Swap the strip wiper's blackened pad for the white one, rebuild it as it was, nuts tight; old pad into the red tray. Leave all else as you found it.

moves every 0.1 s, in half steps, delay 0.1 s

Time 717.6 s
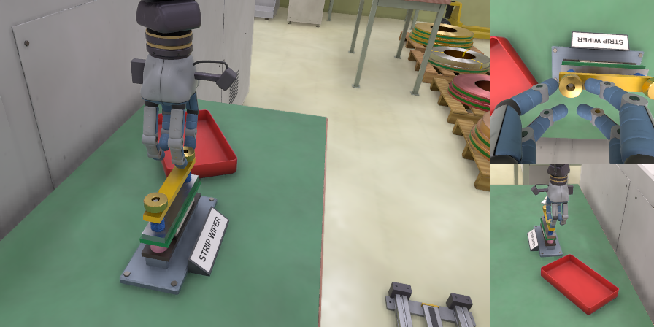C533 R479576377500600500470500405039t519472647i518527646m482518644r482481644e535458325

R512500515500616500500m500507502r500494502
R514502513498616500500
R515500506498616500500t500501500r500498501
R517500504498616498500r500499500
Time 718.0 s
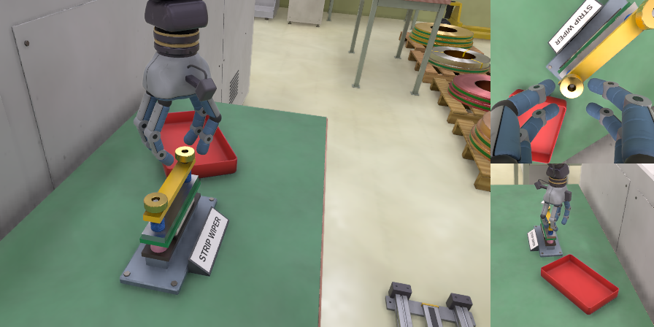C533 R481576380500600500410500457041t518471647i518528646m482528647r482473647e537458326

R518500502500616498500
R518502500500616500500
R515500494500616500500
R515500490498616500500
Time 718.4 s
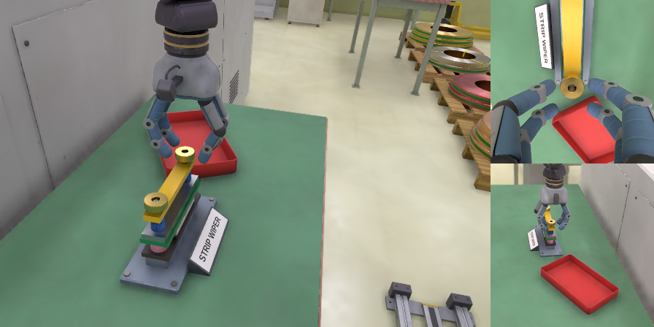C533 R485576380500600500403500526040t518472647i518528646m482528647r482472647e538457325

R513500488498616500500
R511498487500616500500
R506500485500616500500
R504500481498616500500
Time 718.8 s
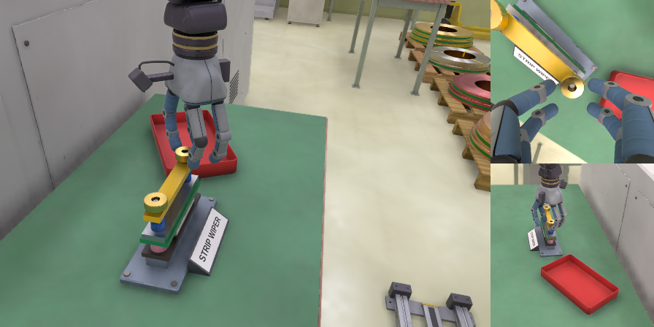C533 R487576377500600500462500592040t518472647i518528646m482528647r482472647e540455323

R500500482498616500500
R498500482498616500500
R494500485500616500500
R490500487500616500500
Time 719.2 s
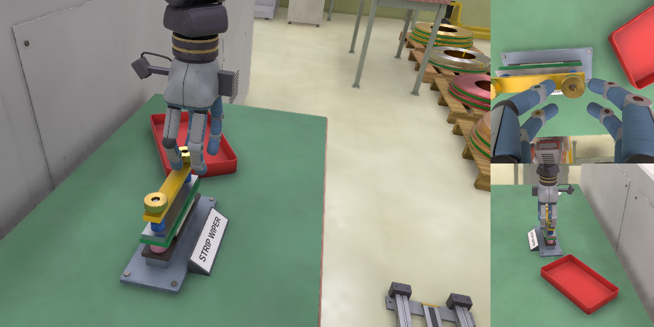C533 R487576374500600500541500591040t518472647i518528646m482528647r482472647e540455321

R486502487498616498500
R485502490498616500500
R483500494498616500500
R483498496500616500500
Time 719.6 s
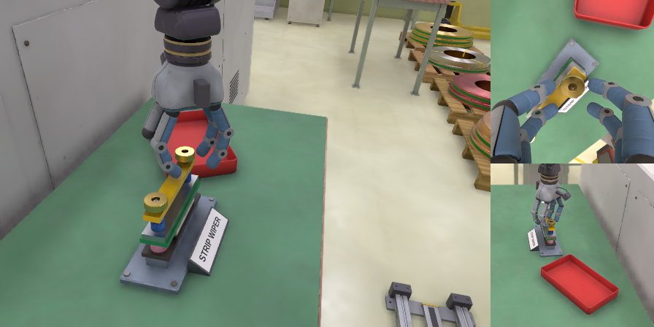C533 R485576372500600500594500533040t518472647i518528646m482528647r482472647e539455321

R482500500498616498500
R482500502498616500500
R487502506500592500500
R494500503500548500500
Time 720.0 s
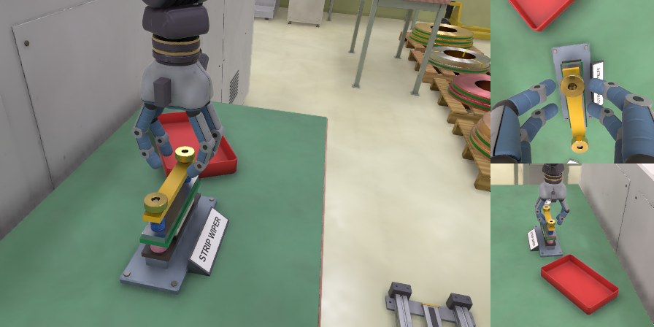C533 R481576372500600500589500455040t518472647i518528646m482528647r482472647e537456321

hold
hold
hold
Rt500503500i500497500m500496500r500503500
Rt500507500i500494500m500494500r500505500
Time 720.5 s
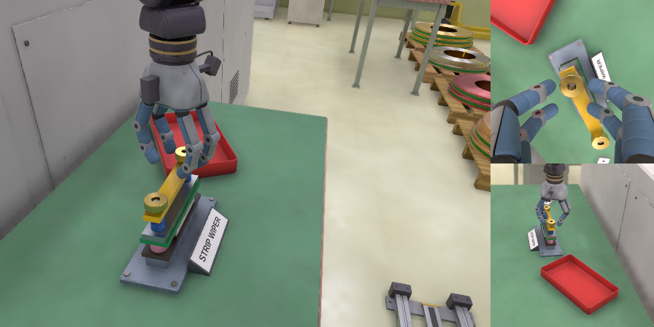C533 R481576372500600500583500445040t518472647i518528646m482528647r482472647e537456322

Rt500505500i500490500
Rt500505500i500496500m500494500r500505500
Rt500505500i500496500m500495500r500505500
Ri500501500r500505500
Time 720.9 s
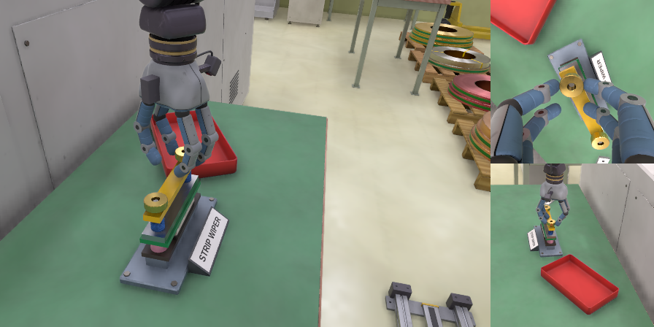C533 R481576372500600500583500445028t518478647i518522647m482521647r482478647e537456322

Rt500503498i500494498m500495498r500505498
Rt500507497i500487496m500490496r500509496
Rt500511496i500481494m500485494r500513495
Rt500511496i500483494m500488495
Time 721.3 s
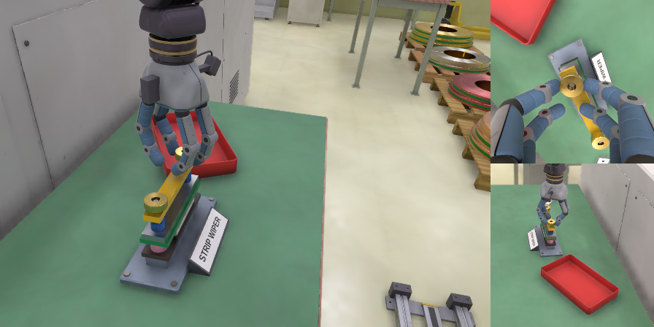C533 R481576372500600500584500445026t518479646i518521646m482516645r482483645e537456322

R500500500500496500500t500512496i500483494m500492497r500508497
R502500500500486500500r500504499
R504500498500470500500
R506500497502450500500i500483494
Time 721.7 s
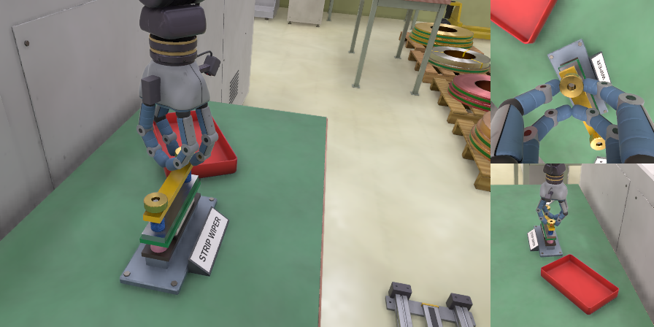C533 R481576372500600500587500450024t518480646i518520646m482506642r482492642e537456321

R510500497502426500500
R514498498500402500500
R516498502500388500500
R517498506502382502500
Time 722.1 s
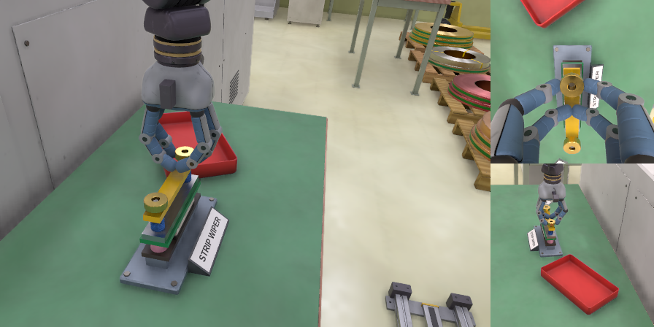C533 R483576371500600500600500504024t519480646i518520646m482506642r482492642e538455321

R517500506502380502500t500510497i500484495m500499500r500501500
R515500510502380500500
R512500515500380500500t499509497i500484495
R508500515500380500500t499508497i500486495m500501500r500499500
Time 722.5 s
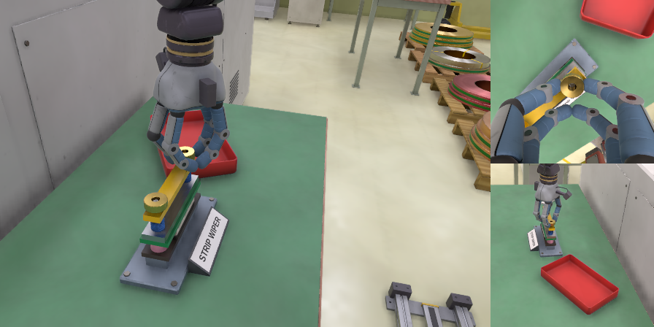C533 R487576373500600501565500576024t519480646i518521647m482506642r482492643e540455321

R506500515500380500500t499508498i501487496m500502501r500498501
R502500518502382500500t499507498i501488496m500503501r500497501
R498500516502382500500t499506498i501488496
R498500516500380500500i501490497m500502501r500498501
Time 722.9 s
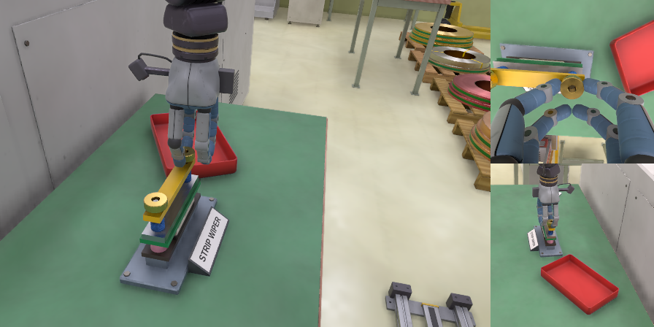C533 R487576376500600500488500599024t519480647i518520647m482508643r482490643e540455323

R492500515500380500500t500505498i501491497m500503501r500497501
R491500513502380500500t500506498i501489497m500501501r500499500
R487500510502382500500i501490497m500501500r500499500
R483500508500382500500i501489497
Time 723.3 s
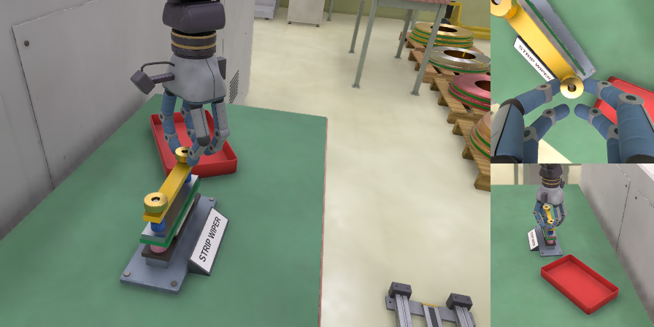C533 R486576379500600500419500558025t519480646i518521647m482510644r482488644e538457325

R483500506500382500500t499507498i501487496m500498499r500502499
R482500500500380500500t499505498i501491497m500502500r500498500
R482498498502380502500i501492498m500502501r500498501
R483500496502380502500t499507498i501491497m500501501r500499501
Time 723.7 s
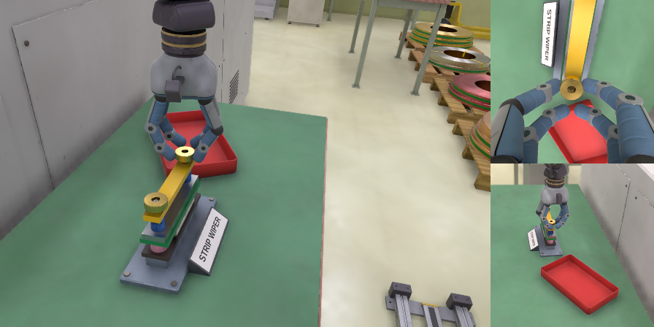C533 R482576380500600500402500479025t519479647i518520647m482510643r482488644e536458326

R485500492502382500500t499506499i501492498m500501501r500499501
R487500489502382500500t499507498i502491497m500499500r500501500
R490500485500382500500t500506498i502492497m500501500r500499500
R492500483500382500500i502492497
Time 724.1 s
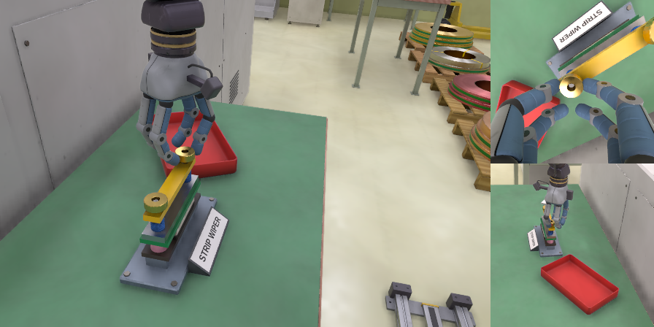C533 R480576378500600500449500414025t518479647i518520647m482511644r482487645e535458325

R496500480500382500500t500505498i502493498
R502498482500380502500i502492498
R502500484500392502500t499508497i502491497m500498499r500502499
R505500487502416500500i502490497m500497499r500503499
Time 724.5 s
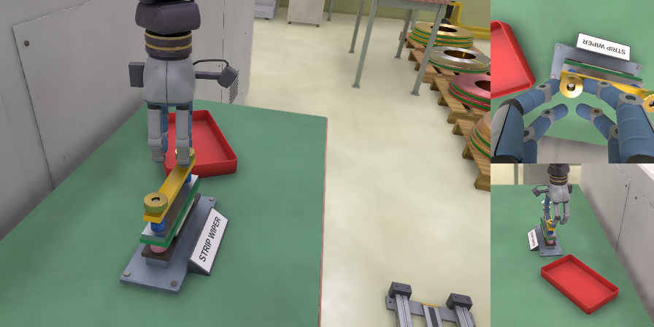C533 R479576375500600500519500402025t519479647i518520646m482512644r482486645e535458323

R503500492502446500500t499509497i502488496m500496499r500504499
R504500496500474500500i502488496
R500500500i502489496
Rt500510497i502488496m500498499r500502499
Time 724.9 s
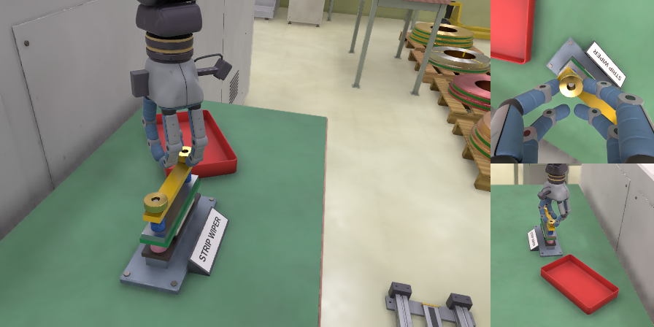C533 R480576373500600500558500418024t518479646i518519646m482509643r482490644e536457322

Rt500511497i502486495m500497499r500503499
R500500500500502500500t500505499i501493498m500499500r500501500
R500500500500508500500t500499500i500499500m500501501r500499501
R498500502500520500500i500501500m500502501r500498501
